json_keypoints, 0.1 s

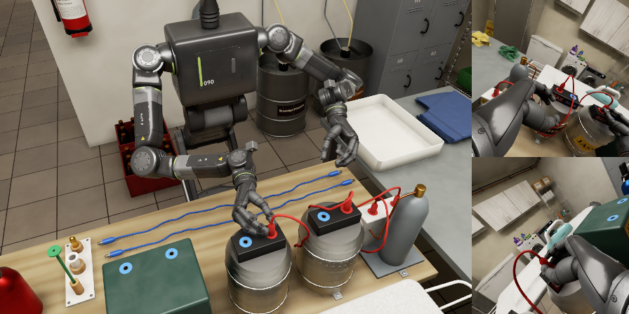R 654 -68 288, 90 39 -18, 42 -90 14, 12, tips 22 37 123, 24 66 128, 5 62 126, -10 43 56, -22 42 51. L 523 179 315, 47 -76 -45, -86 -51 -4, 29, tips 15 -24 125, 23 -69 126, 6 -68 126, -10 -40 66, -21 -39 60. Base. Camera 1150 -304 1002, -71 23 -67, 34 94 -3
{"right": {"points": [545.7, -115.3, 310.4, 647.3, -54.1, 286.3, 660.5, -82.5, 290.6], "thumb": [22.1, 37.3, 122.7], "index": [23.9, 66.0, 127.5], "middle": [5.3, 61.8, 126.5], "ring": [-10.0, 43.0, 55.8], "little": [-21.8, 41.8, 50.9]}, "left": {"points": [466.6, 270.2, 369.0, 501.5, 166.5, 314.0, 543.9, 191.4, 315.9], "thumb": [14.9, -24.4, 124.6], "index": [23.1, -68.7, 125.9], "middle": [6.4, -68.5, 125.6], "ring": [-9.6, -40.2, 65.7], "little": [-21.1, -38.8, 59.7]}, "base": [0.0, 0.0, 0.000]}

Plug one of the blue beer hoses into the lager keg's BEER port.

{"right": {"points": [537.9, -118.4, 311.2, 638.4, -55.0, 286.7, 653.6, -87.4, 291.5], "thumb": [20.5, 33.3, 122.7], "index": [22.9, 68.5, 127.0], "middle": [5.3, 65.4, 126.0], "ring": [-10.1, 43.3, 55.6], "little": [-21.4, 41.8, 50.9]}, "left": {"points": [450.5, 278.4, 371.0, 480.2, 181.1, 302.8, 523.5, 204.1, 306.4], "thumb": [15.2, -24.2, 124.8], "index": [23.1, -68.6, 125.9], "ring": [-9.7, -40.2, 65.2], "little": [-20.9, -38.8, 59.7]}, "base": [0.0, 0.0, 0.001]}
